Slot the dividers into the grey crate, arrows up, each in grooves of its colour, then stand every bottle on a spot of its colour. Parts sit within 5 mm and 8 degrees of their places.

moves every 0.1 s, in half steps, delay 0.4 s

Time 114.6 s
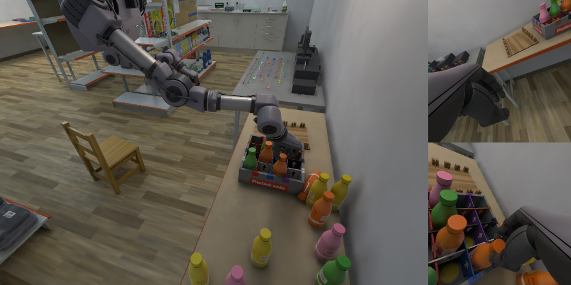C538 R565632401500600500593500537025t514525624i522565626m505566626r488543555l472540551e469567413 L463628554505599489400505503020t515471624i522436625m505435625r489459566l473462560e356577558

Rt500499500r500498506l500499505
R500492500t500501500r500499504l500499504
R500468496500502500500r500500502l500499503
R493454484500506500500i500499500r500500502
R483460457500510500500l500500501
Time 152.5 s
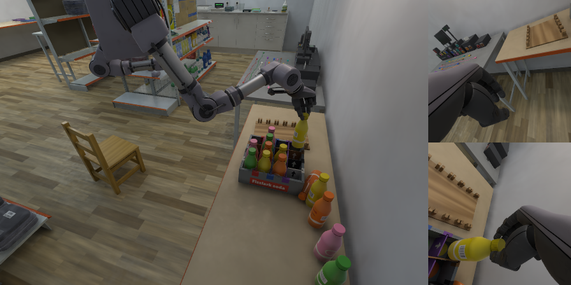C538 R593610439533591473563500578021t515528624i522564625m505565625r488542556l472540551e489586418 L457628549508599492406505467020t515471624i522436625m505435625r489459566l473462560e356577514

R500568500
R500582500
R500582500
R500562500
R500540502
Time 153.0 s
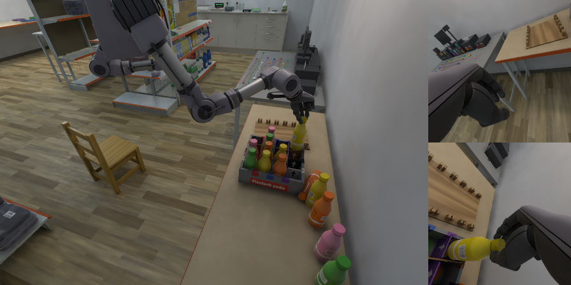C538 R593616439532591475563500578021t515528624i522564625m505565625r488542556l472540551e487586418 L457628549508599492406505467020t515471624i522436625m505435625r489459566l473462560e355577514

R500518500
R500506500
hold
hold
R500498500t502516495i499491497m500492497r500501500
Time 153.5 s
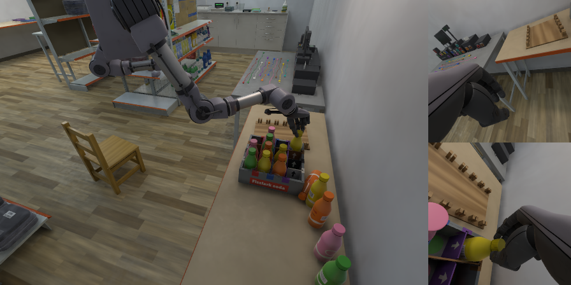C538 R593633440532591475563500578021t515528624i522564625m505565625r488542556l472540551e485587418 L457628549508599492406505467020t515471624i522436625m505435625r489459566l473462560e355577514

R500496500t501500500i500499500m500499500r500499500
Rt500499500i500501500m500501500r500499500
Rr500499500
Rt500501500i500501500m500501500r500501500
Rt500500499i500501500m500501500
Rt500496500i500505500m500505500r500500501
Rt500492499i501509499m500509499r500499505l500499504
Rt500494500i501507499m500507499r500499505
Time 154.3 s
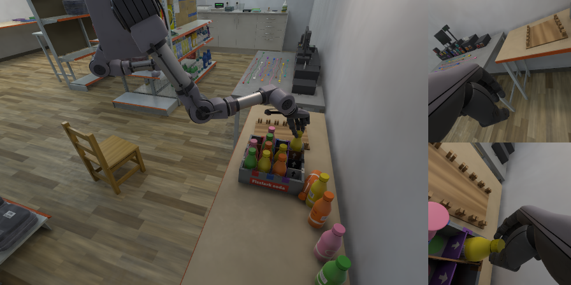C538 R593633439532591475563499578026t515525624i522566626m505567625r488541556l472540551e485587418 L457628549508599492406505467020t515471624i522436625m505435625r489459566l473462560e355577514

Rt500498500i500503500m500502500r500499506l500499505
R500486500502500500500r500499505l500499504
R500462498r500499504l500499504
R499444484502502502500r500500503
R500442464502504504500
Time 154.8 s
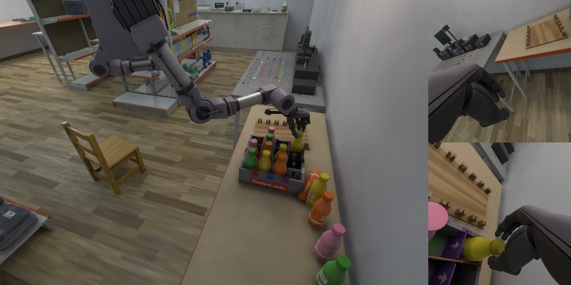C538 R593633439532591475563499578041t515519624i523574625m505575625r489541560l473539555e485587418 L457628549508599492406505467020t515471624i522436625m505435625r489459566l473462560e355577514

R500450432504508508500
R500468402509510512500
R499482382511512513500
R499494376511514513500
R499498380513514511500
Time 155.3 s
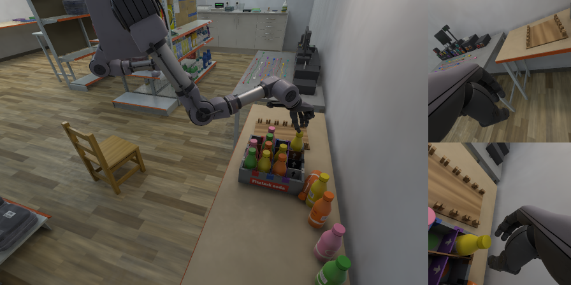C538 R593622435530592476564499577039t515520624i523574625m505574625r489540566l473538559e486587414 L457628549508599491406505467020t515471624i522436625m505435625r489459566l473462560e355577514

R499500376513514511500
R499500378513514511500
R499500376513516513500
R499502378513514511500
R499504376513514511500
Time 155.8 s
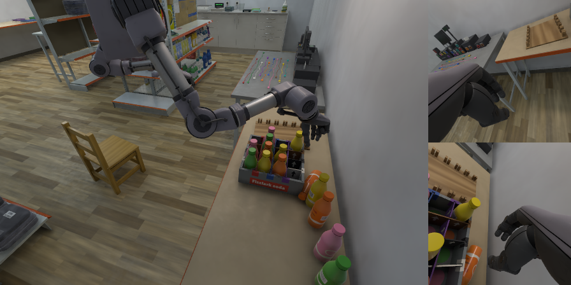C538 R592618404517597483573499568039t515520624i523574625m505574625r489540566l473538559e488582386 L457628549508599491406505467020t515471624i522436625m505435625r489459566l473462560e355577515

R499512378513514509500
R499520386513514509500
R499528408510512507500
R501532442506506504500
R498528472502502502500
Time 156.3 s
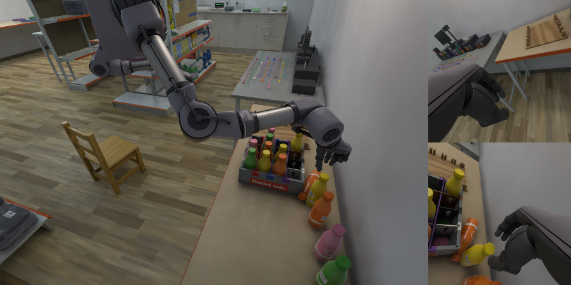C538 R591619371505600493581500558039t515520624i523574625m505574625r489540566l473538559e489567362 L457628549508599491406505467020t515471624i522436625m505435625r489459566l473462560e355577515

R499516490
hold
R500500500500502500500
hold
R500500500500500500500
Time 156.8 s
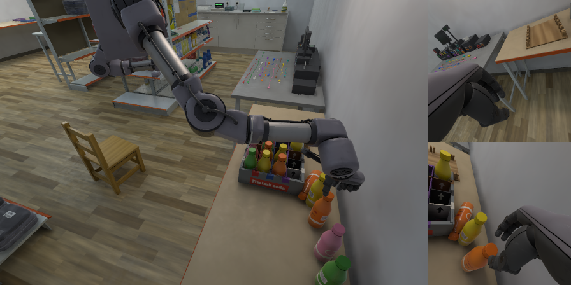C538 R591626354500600500585500552039t515520624i523574625m505574625r489540566l473538559e495561359 L457628549508599492406505467020t515471624i522436625m505435625r489459566l473462560e355577514

hold
hold
R500512502
R500524502t500501500i500498500m500498500
R500534502t500504500i499495500m500495500
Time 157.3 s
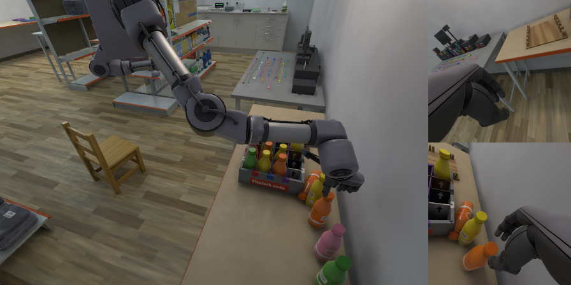C538 R591626354500600500585500552039t515520624i523574625m505574625r489540566l473538559e495561360 L457628549508599492406505467020t515471624i522436625m505435625r489459566l473462560e355577514

R500538500i499495500m500495500
R500524500t500504500i499494500m500495500
Rt500503500i499494500m500495500
Rt500503500i499494500m500495500
Rt500503500i499494500m500495500
